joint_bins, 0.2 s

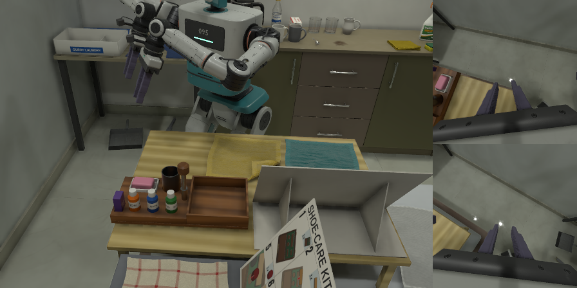R joints 134 44 -114 132 -83 84 -66, 387 -205 182, 33 -17 -93, -52 -85 -3, 36. L joints 85 15 -66 97 -110 99 44, 505 -14 184, 34 -18 -92, -52 -85 -2, 37. Torso joints 259. Base. Camera 1302 938 809, -66 -49 -56, -61 79 2

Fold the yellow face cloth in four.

128 128 128 128 128 128 128 73 128 128 128 128 128 128 129 73 128 128 128 153
